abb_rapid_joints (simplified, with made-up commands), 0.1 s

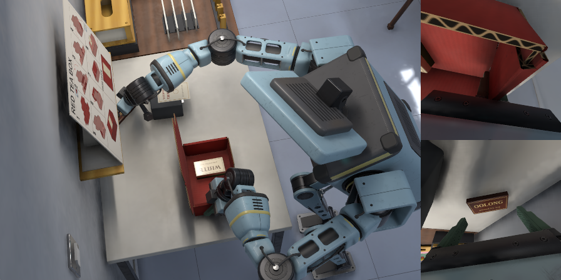R joints 127 28 -99 55 -115 75 -107, 759 -354 861, 40 -37 -84, 67 74 0, 110. L joints 122 29 -95 117 57 -85 91, 529 83 825, 50 0 -87, 0 100 0, 9. Torso joints 306. Base. Camera 566 789 2468, -5 -51 -86, -98 17 -5
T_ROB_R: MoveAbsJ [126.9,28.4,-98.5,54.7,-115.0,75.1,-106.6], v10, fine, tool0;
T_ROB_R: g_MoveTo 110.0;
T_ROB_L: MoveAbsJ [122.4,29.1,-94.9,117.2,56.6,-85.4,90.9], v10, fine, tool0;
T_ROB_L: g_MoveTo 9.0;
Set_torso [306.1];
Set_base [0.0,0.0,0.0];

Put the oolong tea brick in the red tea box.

T_ROB_R: MoveAbsJ [126.3,28.1,-98.4,53.6,-114.9,74.4,-106.9], v50, fine, tool0;
T_ROB_L: MoveAbsJ [122.4,29.1,-94.9,117.3,56.2,-85.5,91.2], v10, fine, tool0;
T_ROB_L: g_MoveTo 6.4;
Set_base [0.1,0.0,0.0];
